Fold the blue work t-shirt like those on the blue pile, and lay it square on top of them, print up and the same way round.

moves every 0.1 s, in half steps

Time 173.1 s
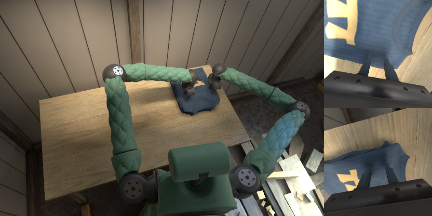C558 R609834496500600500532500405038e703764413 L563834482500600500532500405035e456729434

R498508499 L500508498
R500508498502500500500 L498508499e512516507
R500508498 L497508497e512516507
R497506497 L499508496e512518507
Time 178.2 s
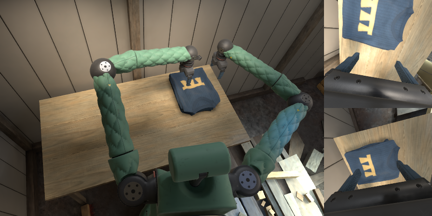C558 R606790503500600500532500405102e698748416 L555790487500600500533500405103e447709424

R498470500500500500508 L494468499500500500507e507504504
R498472500 L494474499e507504504
R498478500 L494480499e510506506
R498486499 L496486499e510510508
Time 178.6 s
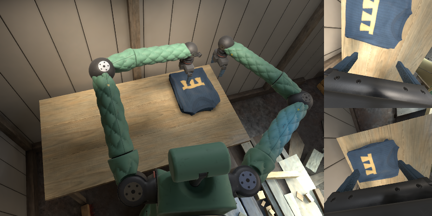C558 R606785503500600500532500405110e697746416 L554785487500600500533500405110e446707423

Le511512510
hold
hold
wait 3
R495496497 L497496497
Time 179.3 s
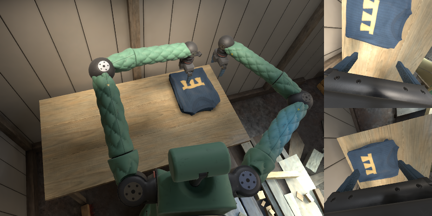C558 R606784503500600500532500405110e697745417 L554784487500600500533500405110e446707422

hold
R497496497
hold
hold
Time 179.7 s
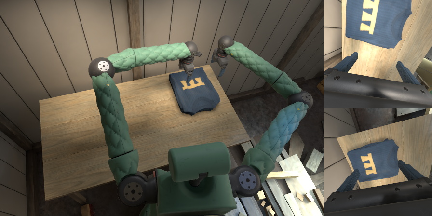C558 R606784503500600500532500405110e697745417 L554784487500600500533500405110e446707422

hold
hold
hold
hold
